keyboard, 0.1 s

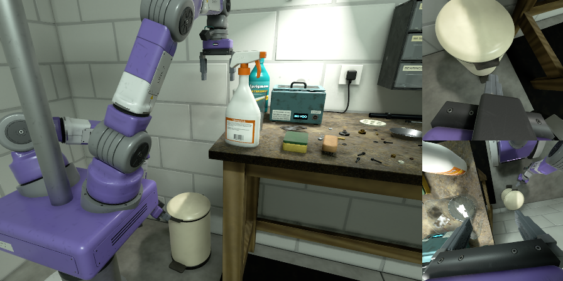R 23 73 847, 0 100 0, -95 0 31, 94. L -228 754 937, 47 79 39, 64 0 -77, 0. Camera 1160, 0 35 94, 100 1 0

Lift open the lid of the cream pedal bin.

L> d1 f11 w2
